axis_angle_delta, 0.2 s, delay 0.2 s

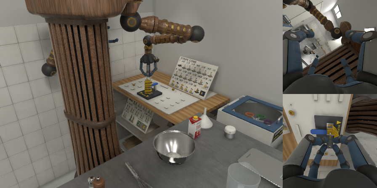R 458 -146 1068, 0 0 -100, -46 89 0, 24, tips 0 -21 178, 23 5 176, 4 22 177, -22 -5 177. L 258 93 1385, -25 -92 30, 38 19 90, 138, tips 0 79 179, 78 0 179, 0 -79 179, -78 0 179. Base. Camera -1031 -998 1714, 76 48 -44, 52 -85 -2

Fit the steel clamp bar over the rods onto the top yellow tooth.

right position: 0.0 -0.1 -0.2; gripper: 0.9; thumb: 0.0 0.6 -0.3; index: -0.8 -0.5 -0.4; middle: -0.4 -0.9 -0.5; ring: 0.8 0.5 -0.4
left position: 0.0 0.0 0.0; gripper: 13.8; thumb: 0.0 0.0 0.0; index: 0.0 0.0 0.0; middle: 0.0 0.0 0.0; ring: 0.0 0.0 0.0
base: 0.0 0.0 0.0
